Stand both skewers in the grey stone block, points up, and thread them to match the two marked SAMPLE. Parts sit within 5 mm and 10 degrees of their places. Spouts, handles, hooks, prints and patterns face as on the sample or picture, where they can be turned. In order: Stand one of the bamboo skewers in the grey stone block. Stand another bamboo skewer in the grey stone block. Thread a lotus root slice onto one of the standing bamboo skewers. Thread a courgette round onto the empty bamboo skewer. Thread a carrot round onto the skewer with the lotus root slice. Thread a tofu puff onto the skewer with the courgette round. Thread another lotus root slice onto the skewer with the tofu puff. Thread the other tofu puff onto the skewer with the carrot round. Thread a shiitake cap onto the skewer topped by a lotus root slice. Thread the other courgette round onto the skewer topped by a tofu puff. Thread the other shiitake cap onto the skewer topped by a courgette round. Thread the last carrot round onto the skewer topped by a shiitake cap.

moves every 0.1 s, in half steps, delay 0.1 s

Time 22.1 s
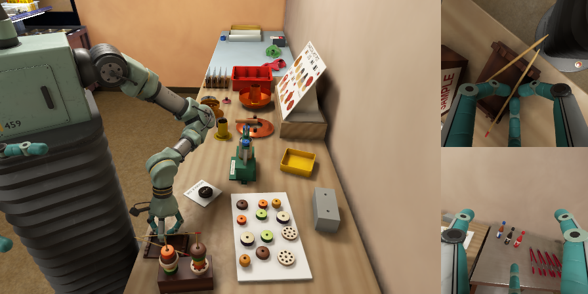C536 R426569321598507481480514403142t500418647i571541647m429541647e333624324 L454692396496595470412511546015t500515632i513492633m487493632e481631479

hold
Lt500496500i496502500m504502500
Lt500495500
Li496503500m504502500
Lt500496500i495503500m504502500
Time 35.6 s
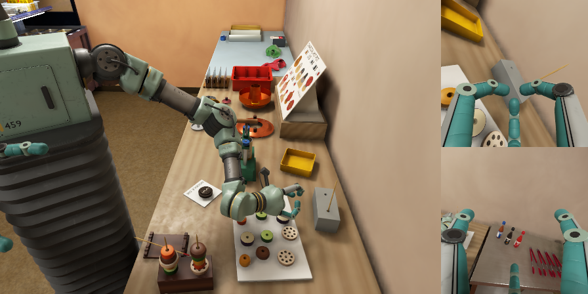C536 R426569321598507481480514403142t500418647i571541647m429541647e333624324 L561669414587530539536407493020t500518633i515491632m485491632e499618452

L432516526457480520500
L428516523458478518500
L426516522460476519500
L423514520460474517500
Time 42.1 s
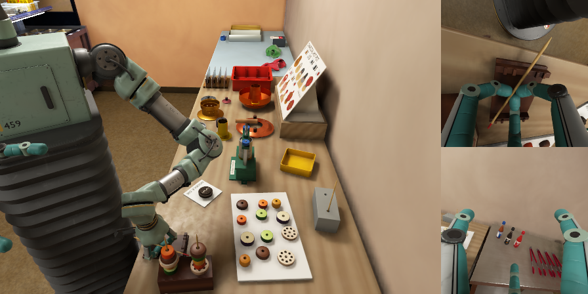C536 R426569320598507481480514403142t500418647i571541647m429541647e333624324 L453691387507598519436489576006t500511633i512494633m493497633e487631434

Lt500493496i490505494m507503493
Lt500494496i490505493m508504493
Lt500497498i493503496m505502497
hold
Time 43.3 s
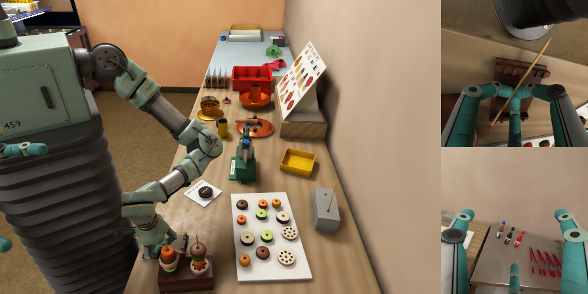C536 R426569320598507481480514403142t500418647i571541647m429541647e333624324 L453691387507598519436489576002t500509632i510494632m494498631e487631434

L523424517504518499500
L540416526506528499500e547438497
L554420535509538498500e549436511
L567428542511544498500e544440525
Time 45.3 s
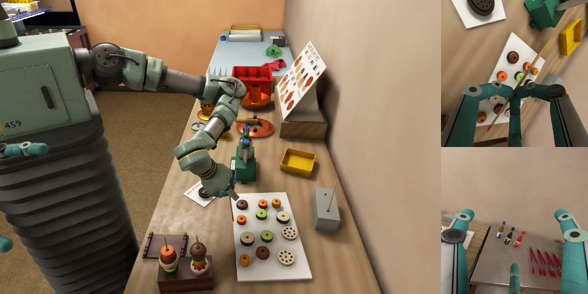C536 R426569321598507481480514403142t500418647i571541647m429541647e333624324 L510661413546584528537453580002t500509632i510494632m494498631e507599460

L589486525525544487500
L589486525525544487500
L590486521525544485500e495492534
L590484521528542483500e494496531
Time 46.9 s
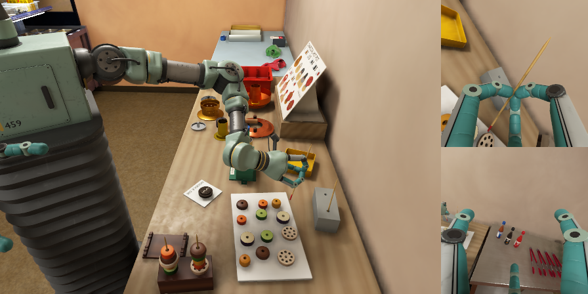C536 R426569321598507481480514403142t500418647i571541647m429541647e333624324 L568650424591539513540409491002t500509632i510494632m494498631e506591476

L575476511535524468500i494503496m505502497
L576478509535522466500
L574482508533520466500
L570488507533518466500i493504495m505502496
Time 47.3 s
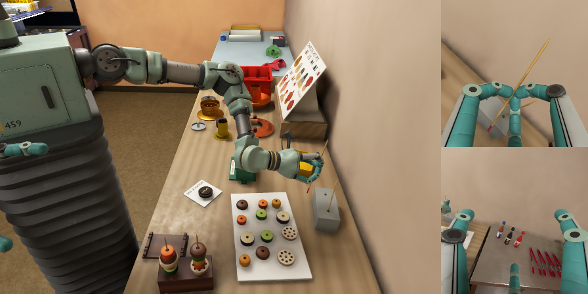C536 R426569321598507481480514403142t500418647i571541647m429541647e333624324 L581646425598520506521407469002t500509632i510494632m494498631e506591475

L564498508530516469500t500496497i492504495m506502495
L550514506525512474500i491505494m507503495
L536524505518508481500t500495497
L520524502511504488500t500497498i494503496m505501497
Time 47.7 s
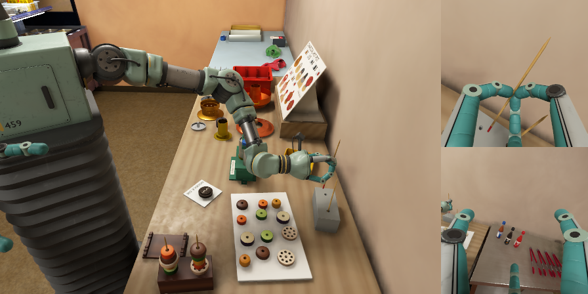C536 R426569321598507481480514403142t500418647i571541647m429541647e333624324 L592646426600504500503412453002t500508631i510495632m494498631e505596472

hold
hold
hold
hold
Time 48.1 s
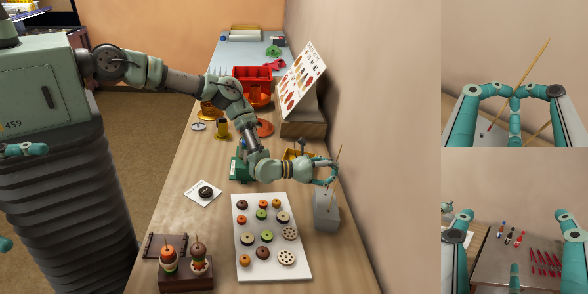C536 R426569320598507481480514403142t500418647i571541647m429541647e332624324 L594649426600500499499413450002t500508631i510494632m494497631e505601469

hold
hold
L496494501
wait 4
L495504505500500498500
L495514507501502496500
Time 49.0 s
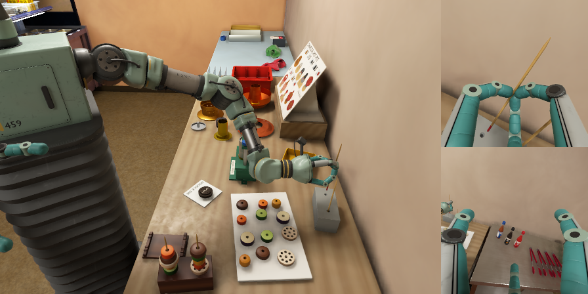C536 R426569321598507481480514403142t500418647i571541647m429541647e333624324 L594649426600500499499413450002t500508631i510494632m494497631e505601469

L494522509499502494500
L495526507499500494500
L495524505
L496522501
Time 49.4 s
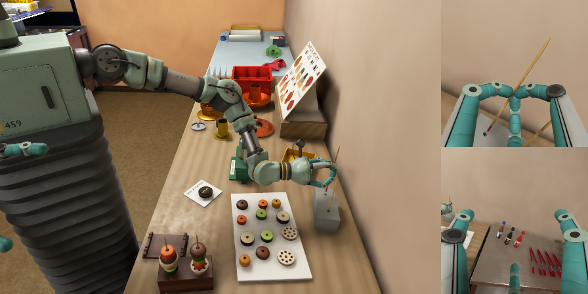C536 R426569321598507481480514403142t500418647i571541647m429541647e333624324 L593652427600497498497413450002t500508631i510494632m494497631e504604468

L498522502500500498500
L496526499
L498532502
L496536501
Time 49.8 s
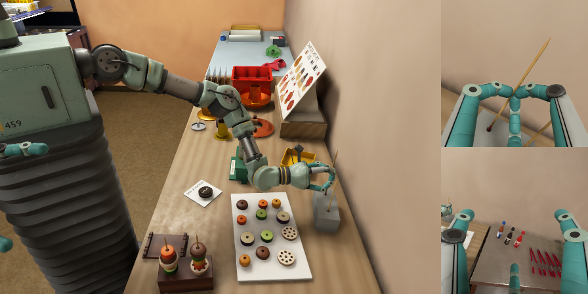C536 R426569321598507481480514403142t500418647i571541647m429541647e333624324 L593656427600496499496413450002t500508631i510494632m494497631e503608465

L496534501
L496528501
L496516501
hold
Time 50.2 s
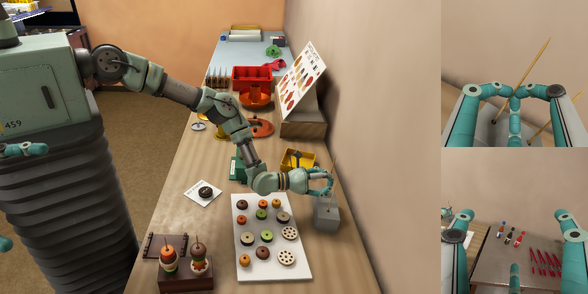C536 R426569321598507481480514403142t500418647i571541647m429541647e333624324 L593662427600496499496413450002t500508631i510494632m494497631e501612462

L498500502
hold
hold
hold
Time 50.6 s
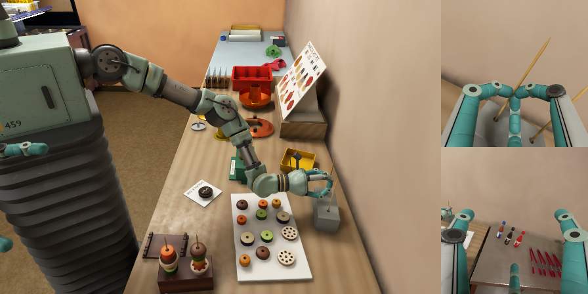C536 R426569321598507481480514403142t500418647i571541647m429541647e333624324 L593664427600496499496414450002t500508631i510494632m494497631e500614461

Lt500499499i496502498m502501499
Lt500499500i499500500m501500500
Lt500501500i501499500m499499500
Lt500503500i502499500m498498500
Lt500504499i503498499m497498499
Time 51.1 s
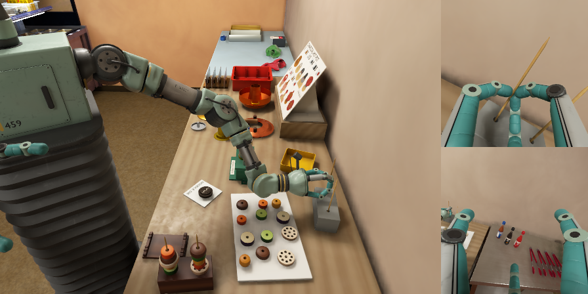C536 R426569321598507481480514403142t500418647i571541647m429541647e333624324 L593664427600496499496413450004t500509632i511494633m493497632e500614461

Lt500509500i507496499m491494500
Lt500508501i507496500m491494501
Li504498500
hold
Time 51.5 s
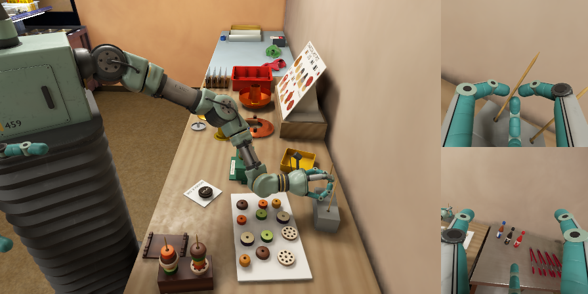C536 R426569321598507481480514403142t500418647i571541647m429541647e333624324 L593664427600496499496413450019t500517632i516490632m486493631e500614461

Lt500501500
L490494500t500505500i503498500m496497500
L479492502
L469488502m497498500
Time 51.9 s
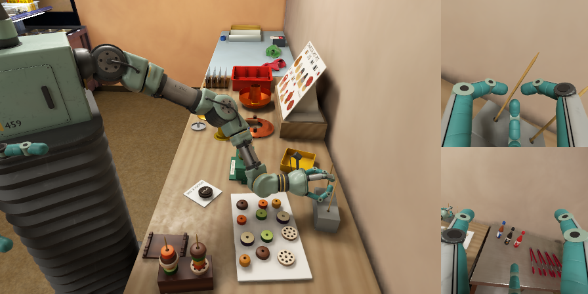C536 R426569321598507481480514403142t500418647i571541647m429541647e333624324 L593664427600496499496413450027t500522632i519489632m481489632e500614461

L463486503
L455480501
L449472502
L442460503
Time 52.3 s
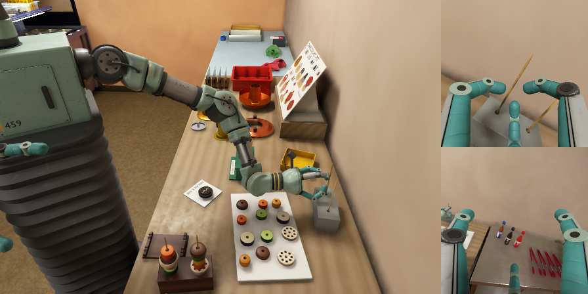C536 R426569321598507481480514403142t500418647i571541647m429541647e333624324 L587662427600496499496413450032t500524633i521488632m479488632e501612465

L442448503e511458537
L447446502
L455452501
L465466501
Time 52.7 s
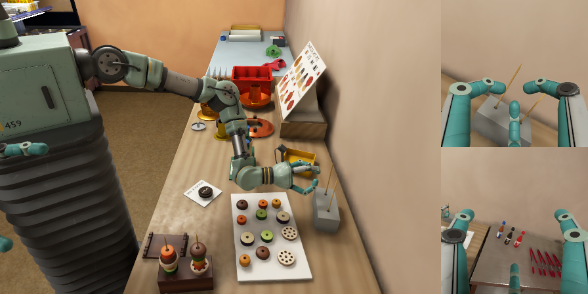C536 R426569321598507481480514403142t500418647i571541647m429541647e333624324 L579655427600496499496413450032t500524633i521488632m479488632e502605472

L479478502
hold
L496494501
hold
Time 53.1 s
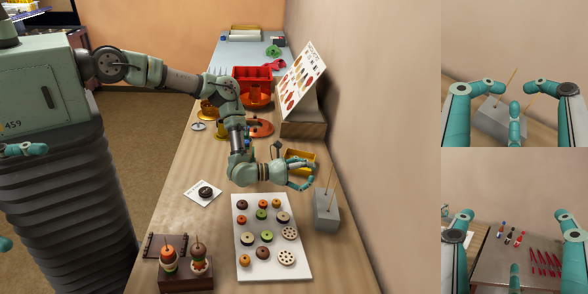C536 R426569320598507481480514403142t500418647i571541647m429541647e333624324 L576652427600496499496413450032t500524633i521488632m479488632e503602474

hold
Lt500502502i502499502m498499502
Lt500514511i513493511m487493511
Lt500535516i531482516m469482516
Lt500549512i541476513m458476513
Li538478504m462478504
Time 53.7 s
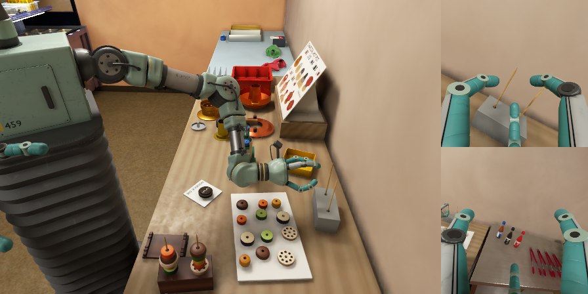C536 R426569321598507481480514403142t500418647i571541647m429541647e333624324 L576652427600496499496413450076t500546647i539477646m461477646e503602474

Lt500526498i524486498m476486498
hold
hold
hold
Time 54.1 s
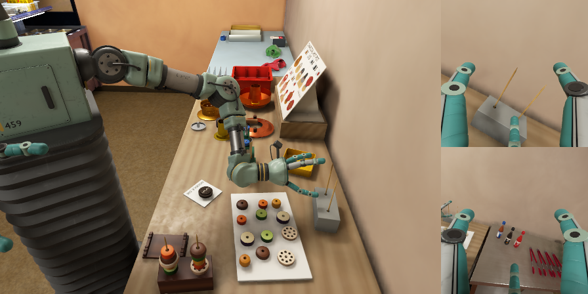C536 R426569321598507481480514403142t500418647i571541647m429541647e333624324 L576652427600496499496413450142t500581647i570459647m430459647e503602474

L488494489497502507500t500488500i493504500m507504500
L476494475493502515500t500486500i490506500m510506500
L464500454489502524500i490506500m510506500
L453510440488502530500t500493499i491505499m509505499
L445522426487504538500t500496500i491505500m509505500
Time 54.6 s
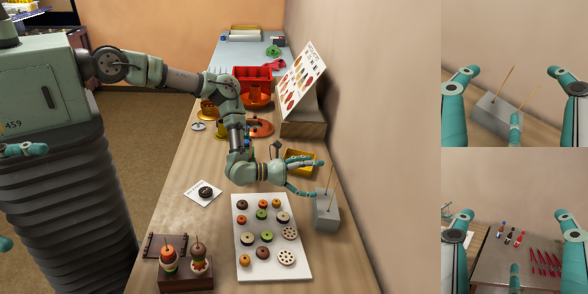C536 R426569321598507481480514403142t500418647i571541647m429541647e333624324 L574652424600502498501412452124t500568647i561464647m439465647e503601475

L440528419484504542500t500496500i491506500m510505500
L439532415483504544500t500495500i490506500m510506500
L439534415481504543500t500493500i490506500m510506500
L437536414481504543500t500492500i490506500m510506500
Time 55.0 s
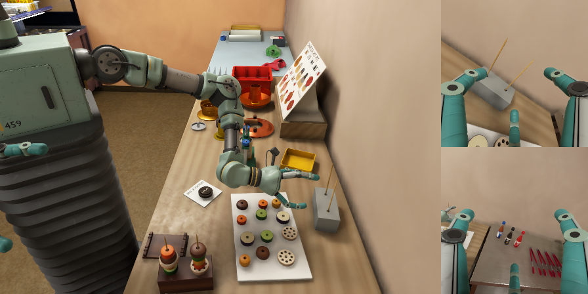C536 R426569320598507481480514403142t500418647i571541647m429541647e333624324 L565657412597523495519411460104t500563647i551471647m450471647e504602472

L437536414481504543500t500492500i490506500m510506500
L439534415483504544500t500492500i491505500m509505500
L439536415483506546500t500492500i496502500m504502500e502514458
L441536415483506546500t500492500i497502500m503502500e502512456
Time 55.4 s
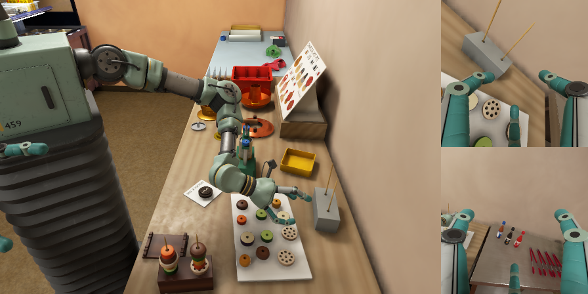C536 R426569321598507481480514403142t500418647i571541647m429541647e333624324 L555664398589545490540414468080t500553647i539477647m461477647e504605467

L443538416481504543500t500498500
L452544419484504542500t500497500i493504499m507504499
L463550426485504536500t500497500i499500500m501500500
L485552440488504528500t500495500
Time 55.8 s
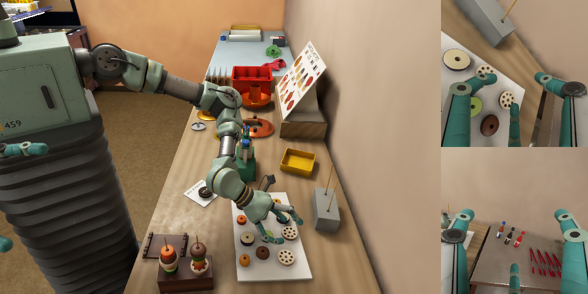C536 R426569321598507481480514403142t500418647i571541647m429541647e333624324 L546671385575563483559423474071t500547647i536479647m464479647e504607460

L500548457492502519500t500498500i500500499m499500500
L507534477t500497500i501499500m498499500
L504516489
L500504498
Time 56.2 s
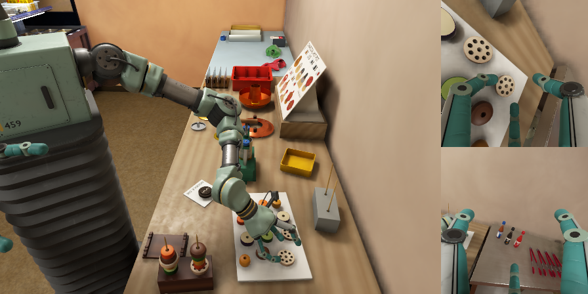C536 R426569320598507481480514403142t500418647i571541647m429541647e333624324 L545680376566572478568430477067t500543647i535480646m465480647e503611454

Li501500500
hold
hold
L513506496
L526516491
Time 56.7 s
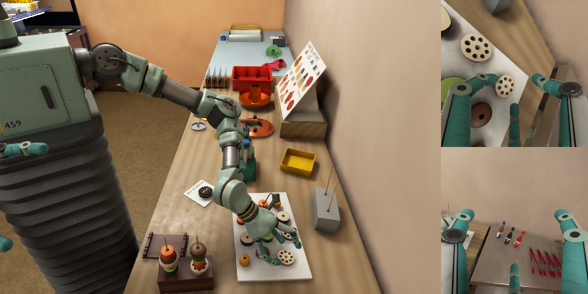C536 R426569321598507481480514403142t500418647i571541647m429541647e333624324 L546681376566572478568431477068t500542647i536479646m464479647e502611454

L529528489
L518534491
L507526497
hold
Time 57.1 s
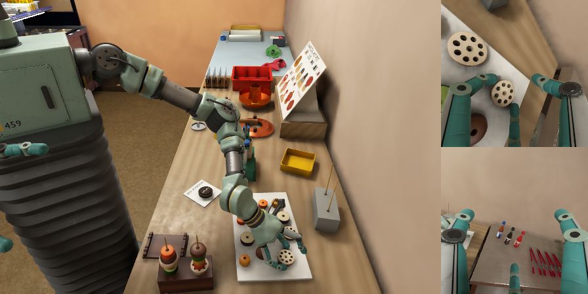C536 R426569320598507481480514403142t500418647i571541647m429541647e333624324 L550685374566572478568431477068t500542647i536479646m464479647e502613451

L498502502m500499500
Lt500495500i496501501m504501501
Lt500488500i490505501m511504501
Lt500488499i489505500m511504500
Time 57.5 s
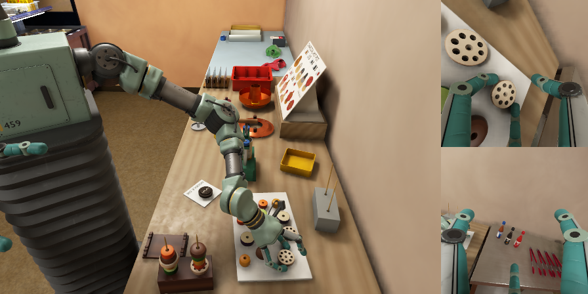C536 R426569321598507481480514403142t500418647i571541647m429541647e333624324 L550686374566572478568431477063t500539647i535482646m465482646e501614450

Lt500487500i489505500m512505500
Lt500493500i497500499m503500499
Lt500498499i492502497m508502497
Lt500496497i485506494m515505494
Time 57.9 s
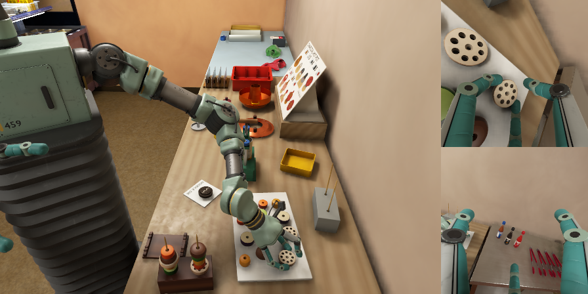C536 R426569321598507481480514403142t500418647i571541647m429541647e333624324 L550687374566572478568431477046t500526647i530485647m470486647e501614450

Lt500490494i478510491m522510491
hold
Lt500494497
hold
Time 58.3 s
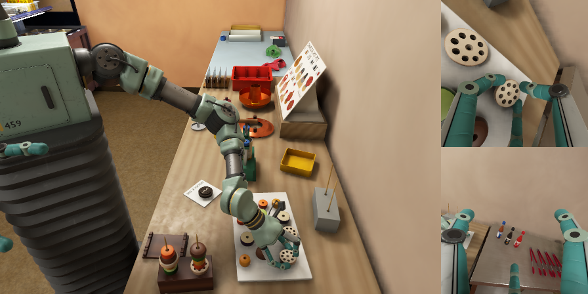C536 R426569321598507481480514403142t500418647i571541647m429541647e333624324 L550687374566572478568431477034t500517641i528491645m472491645e501614450

Lt500500501
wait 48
L499480504
L500462508
L508438522
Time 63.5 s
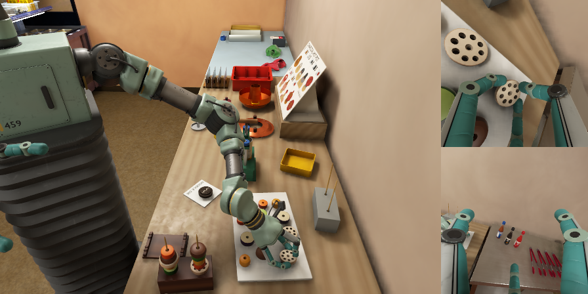C536 R426569321598507481480514403142t500418647i571541647m429541647e333624324 L550687374566572478568431477032t500516642i527492645m473492645e501614450

L515422538500502502500
L527410560501504504500
L535404580
L543402594503506507500
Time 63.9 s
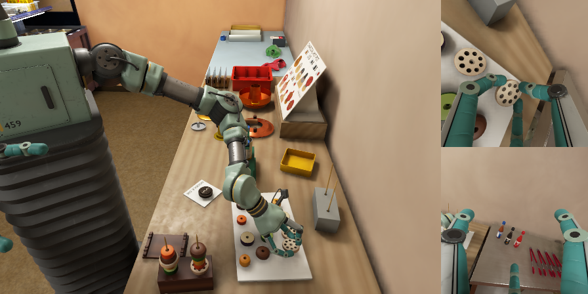C536 R426569320598507481480514403142t500418647i571541647m429541647e333624324 L552676378565572478569431477032t500516642i527492645m473492645e504607457

L547404603
L549406605503506507500
L549406605503506507500
L549408605503506507500
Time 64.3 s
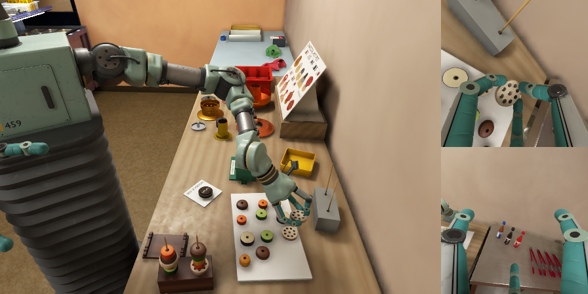C536 R426569321598507481480514403142t500418647i571541647m429541647e333624324 L560662394562575477570433474032t500516642i527492645m473492645e507591471

L549406605501506506500
L548408607501506506500
L550408608503506507500
L552416602
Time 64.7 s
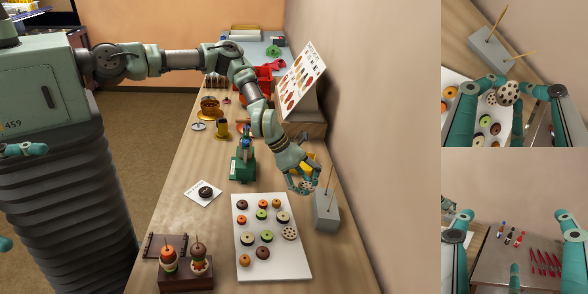C536 R426569321598507481480514403142t500418647i571541647m429541647e333624324 L568648410559577476571436471032t500516642i527492645m473492645e506574484

L554428590503504505500
L554454568501504504500
L550480544
L536496523
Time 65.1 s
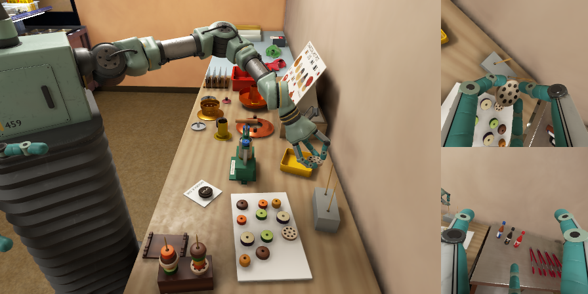C536 R426569321598507481480514403142t500418647i571541647m429541647e332624324 L576636425556579475573439468032t500516642i527492645m473492645e502563491

hold
hold
hold
L496496501
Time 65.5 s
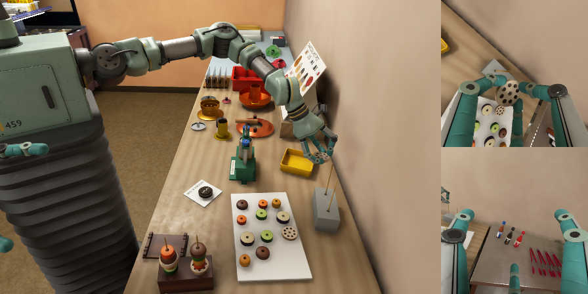C536 R427569320598507481480514403142t500418647i571541647m429541647e332624324 L581637428555580475573440468032t500516642i527492645m473492645e502564490

hold
hold
hold
hold
hold
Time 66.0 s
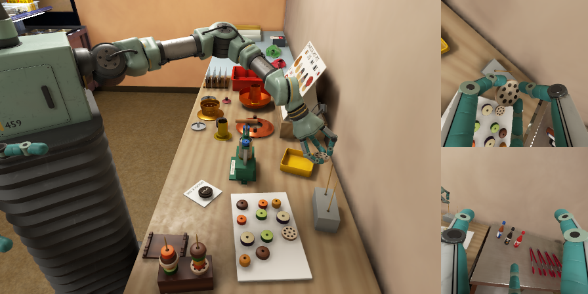C536 R426569321598507481480514403142t500418647i571541647m429541647e332624324 L581637428555580475573440468032t500516642i527492645m473492645e502564490

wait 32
L510496502
L524496501
L538498501
L543500500
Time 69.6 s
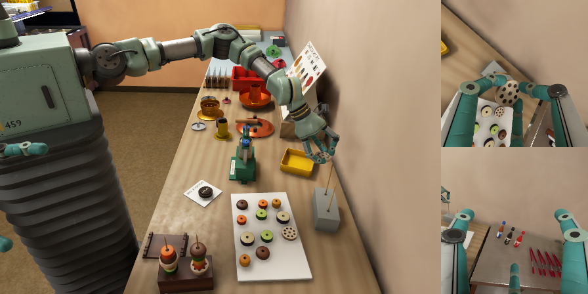C536 R426569321598507481480514403142t500418647i571541647m429541647e332624324 L584636428555580475573440468032t500516642i527492645m473492645e503565490

L540504502
L536508501
L524514501
L512516500
